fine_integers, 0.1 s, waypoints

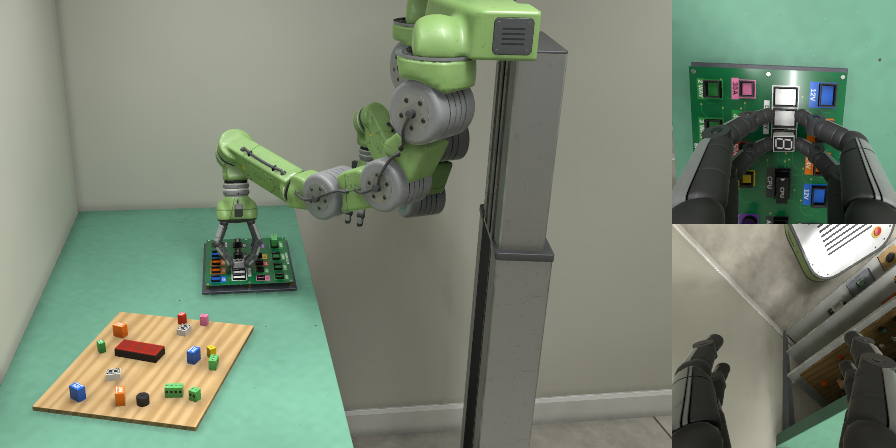R 189 -439 43, 0 0 -100, 50 87 0, 126, tips 18 -74 147, 18 74 147, -18 74 147, -18 -74 147. L 480 -88 47, -5 26 -97, 98 20 0, 20, tips 18 18 146, 18 -18 146, -18 -19 146, -18 19 147. Base. Camera 182 1585 805, 4 -93 -37, -100 -5 2
18937,-43888,4347,8087,30339,55,12610,1844,-7384,14667,1843,7366,14673,-1842,7366,14673,-1842,-7366,14673,48034,-8789,4678,-18500,-22662,-2450,2037,1841,1839,14649,1842,-1798,14642,-1842,-1891,14609,-1842,1907,14670,0,0,0

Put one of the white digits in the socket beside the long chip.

18937,-43907,4337,7876,30397,43,12610,1844,-7381,14669,1842,7362,14675,-1842,7362,14675,-1842,-7362,14675,48042,-8807,4508,-18610,-22643,-2445,2637,1841,2160,14650,1842,-2098,14642,-1842,-1951,14615,-1842,1915,14568,-16,39,2
